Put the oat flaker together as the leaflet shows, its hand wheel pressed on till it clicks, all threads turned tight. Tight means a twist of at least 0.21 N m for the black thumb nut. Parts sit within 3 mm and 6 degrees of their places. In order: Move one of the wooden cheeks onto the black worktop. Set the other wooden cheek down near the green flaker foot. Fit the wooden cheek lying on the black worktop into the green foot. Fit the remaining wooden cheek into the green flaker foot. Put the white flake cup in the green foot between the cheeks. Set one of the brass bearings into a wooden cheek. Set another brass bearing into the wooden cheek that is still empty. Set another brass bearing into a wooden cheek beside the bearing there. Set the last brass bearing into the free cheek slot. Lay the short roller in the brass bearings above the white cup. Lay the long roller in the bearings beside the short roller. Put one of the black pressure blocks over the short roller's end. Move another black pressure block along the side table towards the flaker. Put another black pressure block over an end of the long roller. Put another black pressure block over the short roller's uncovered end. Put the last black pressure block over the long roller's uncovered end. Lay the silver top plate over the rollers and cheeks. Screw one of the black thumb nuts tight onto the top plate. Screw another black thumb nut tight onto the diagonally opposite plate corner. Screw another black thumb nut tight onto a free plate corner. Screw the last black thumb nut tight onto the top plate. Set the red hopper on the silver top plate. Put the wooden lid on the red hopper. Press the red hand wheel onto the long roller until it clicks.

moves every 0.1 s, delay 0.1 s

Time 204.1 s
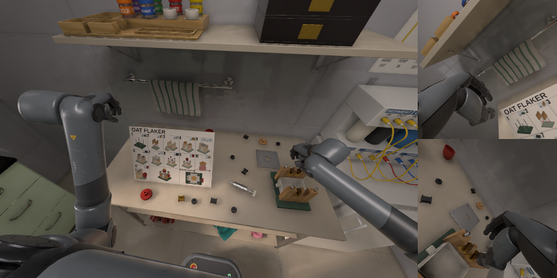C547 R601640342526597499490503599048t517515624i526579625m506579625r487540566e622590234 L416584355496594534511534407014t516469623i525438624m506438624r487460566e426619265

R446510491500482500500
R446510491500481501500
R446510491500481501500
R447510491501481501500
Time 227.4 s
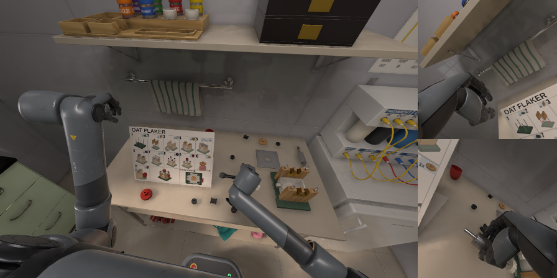C547 R542655333500600500540500592024t516525623i525565625m506565625r487542556e588620240 L416584355496594534511534407014t516469623i525438624m506438624r487460566e426620265

R502442501499499499500e500496518
R504443500498496498500e501494521
R508445500497494497500e503492523
R514453500495490496500e508489522
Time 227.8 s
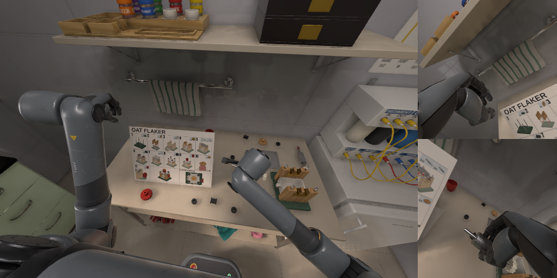C547 R543632333501600499536501593024t516525623i525565625m506565625r486542556e589617248 L416584355496594534511534407014t516469623i525438624m506438624r487460566e426620264

R519461500493486495500
R521473500492484494500t507538484r500501500
R521483499492483494500
R520490499492483494500
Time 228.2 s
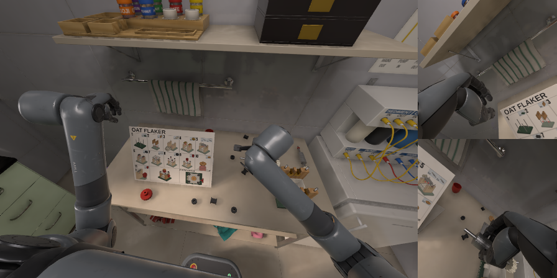C547 R551618332510599490516509598024t516525623i525565625m506565625r486543556e595612253 L416584355496594534511534407014t516469623i525438624m506438624r487460566e426620264

R521494499492484494500
R521498499492484494500
R521501499492483494500
R521504499492483494500
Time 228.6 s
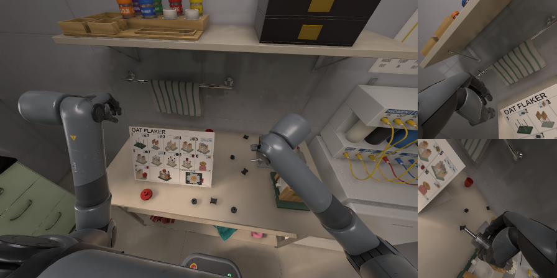C547 R561616332522596482493520598024t517525623i525565625m506565625r486543556e601607254 L416584355496594534511534407014t516469623i525438624m506438624r487460566e426620265

R521505499492484494500
R521506498492484494500
R520507498493483494500
R520509498493483494500
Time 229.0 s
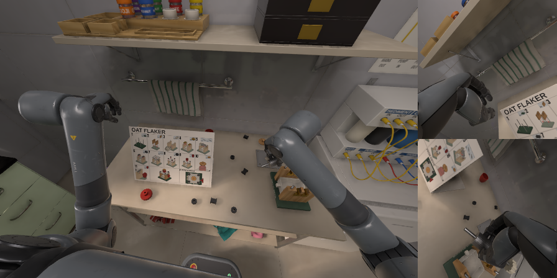C547 R571619331536591478471533590024t517525623i525565625m506565625r486543556e607603252 L416584355496594534511534407014t516469623i525438624m506438624r487460566e426620264

R520509498492484494500
R521509498492484494500
R521510498492483494500
R520511497492483494500
